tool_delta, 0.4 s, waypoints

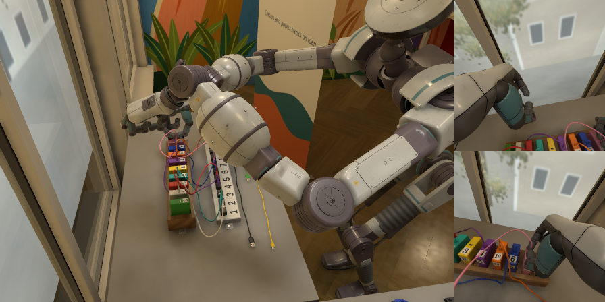R -193 769 1068, -6 93 -37, -100 -6 2, 0, tips 24 46 134, 28 66 136, 8 55 80. L -242 593 855, -15 93 33, 95 4 31, 6, tips 24 -39 133, 26 -77 135, 8 -54 93. Base. Camera 880, 0 61 79, 100 0 0

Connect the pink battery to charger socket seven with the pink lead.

R500500498500500500513t500488500i498514499m500500512 L520589527498490502495t500499501i500501501m501500501 B500500500
